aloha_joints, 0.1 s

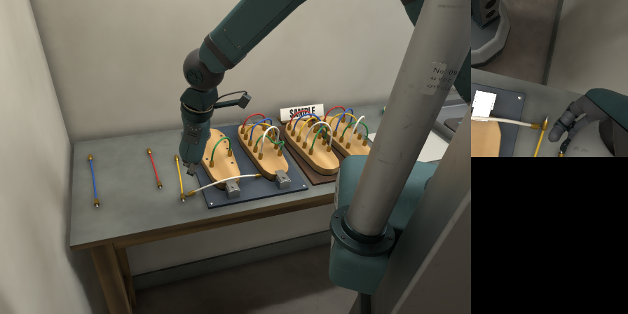R joints -81 35 104 30 -100, 172 506 111, 62 15 -77, -78 8 -62, 12, tips 18 28 106, 18 66 107, 7 44 74. Torso joints 683. Base. Camera -436 279 612, 77 18 -61, 27 -96 6
[-1.421, 0.619, 1.820, 0.527, -1.747, 0.12, 0.018, 0.028, 0.106, 0.018, 0.066, 0.107, 0.007, 0.044, 0.074, 0.683, 0.000, 0.000, 0.000]

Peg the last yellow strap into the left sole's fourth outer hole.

[-1.425, 0.623, 1.835, 0.469, -1.649, 0.13, 0.018, 0.028, 0.106, 0.018, 0.066, 0.108, 0.007, 0.044, 0.074, 0.683, 0.000, 0.000, 0.000]
